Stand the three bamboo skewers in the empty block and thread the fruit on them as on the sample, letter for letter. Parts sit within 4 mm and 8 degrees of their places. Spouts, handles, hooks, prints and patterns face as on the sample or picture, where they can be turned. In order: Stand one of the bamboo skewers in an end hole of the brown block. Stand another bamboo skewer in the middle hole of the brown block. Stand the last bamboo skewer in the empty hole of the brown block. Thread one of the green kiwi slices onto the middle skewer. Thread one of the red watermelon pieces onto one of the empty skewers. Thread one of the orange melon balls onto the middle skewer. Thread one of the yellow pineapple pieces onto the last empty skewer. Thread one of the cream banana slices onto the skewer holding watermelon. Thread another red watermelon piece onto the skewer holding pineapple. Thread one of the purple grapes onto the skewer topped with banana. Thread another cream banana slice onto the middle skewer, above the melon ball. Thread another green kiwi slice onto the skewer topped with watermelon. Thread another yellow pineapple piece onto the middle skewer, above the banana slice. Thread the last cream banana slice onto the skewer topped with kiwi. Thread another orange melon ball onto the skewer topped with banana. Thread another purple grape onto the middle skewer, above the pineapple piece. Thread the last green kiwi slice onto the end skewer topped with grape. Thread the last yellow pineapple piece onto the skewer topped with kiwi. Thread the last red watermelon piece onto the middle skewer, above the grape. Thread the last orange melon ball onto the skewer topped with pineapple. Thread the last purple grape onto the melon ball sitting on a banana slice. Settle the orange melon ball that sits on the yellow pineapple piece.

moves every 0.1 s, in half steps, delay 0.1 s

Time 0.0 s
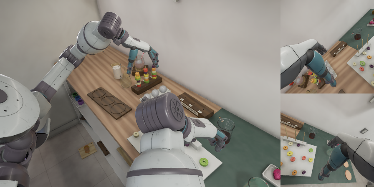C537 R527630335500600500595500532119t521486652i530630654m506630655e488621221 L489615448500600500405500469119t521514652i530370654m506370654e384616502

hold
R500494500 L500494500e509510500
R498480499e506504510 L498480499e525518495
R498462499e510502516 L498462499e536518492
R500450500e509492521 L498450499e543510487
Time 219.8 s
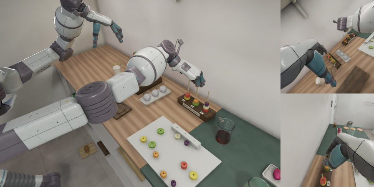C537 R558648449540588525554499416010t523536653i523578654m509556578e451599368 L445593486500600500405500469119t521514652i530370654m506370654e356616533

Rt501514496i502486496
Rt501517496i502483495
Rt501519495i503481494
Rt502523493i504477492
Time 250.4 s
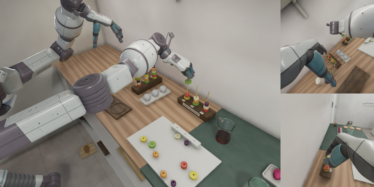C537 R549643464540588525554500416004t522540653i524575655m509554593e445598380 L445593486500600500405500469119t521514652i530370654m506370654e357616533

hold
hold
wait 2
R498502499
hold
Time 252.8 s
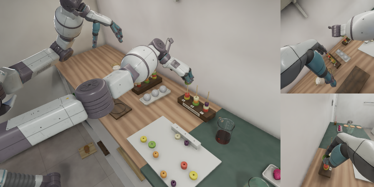C537 R548650463540588525554500416004t522540653i524575655m509554593e447603378 L444592486500600500405500469119t521514652i530370654m506370654e356616533

hold
Rt498501500
hold
R500514500
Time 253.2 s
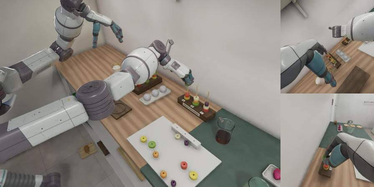C537 R548652463540588525554500416004t522540653i524575655m509554593e447604378 L444593486500600500405500469119t521514652i530370654m506370654e356616533

R500532500
R501546498
R501548498i499501501
R500538500
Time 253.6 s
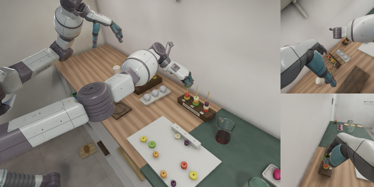C537 R548656463540588525554500416004t521541653i524575655m509554593e447606377 L444592486500600500405500469119t521514652i530370654m506370654e356616533

R499524502
hold
hold
Ri500500499
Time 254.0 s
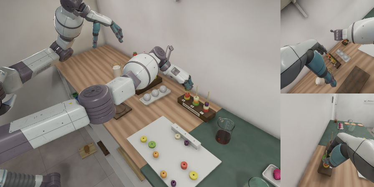C537 R548660463540588525554500416003t521541653i524576656m509554593e447609377 L444593486500600500405500469119t521514652i530370654m506370654e356616533

R500512500
R500524500
R498538499t499500500
R498546499
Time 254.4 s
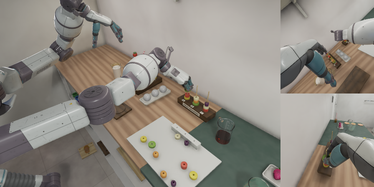C537 R548662463540588525554500416004t521541653i524576655m509554593e448609377 L444592486500600500405500469119t521514652i530370654m506370654e356616533

R500546500
R500538500
R499526502t499500500
R500522500497500501500
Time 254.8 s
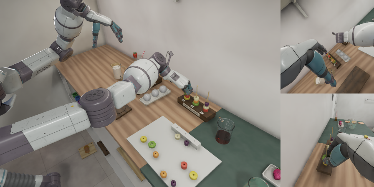C537 R547668462540588525554500416003t523541653i524576655m509554593e448613377 L444592486500600500405500469119t521514652i530370654m506370654e356616533

Rt496499500
Ri499499501
Rt494499500
R504518502t494494500i499503500
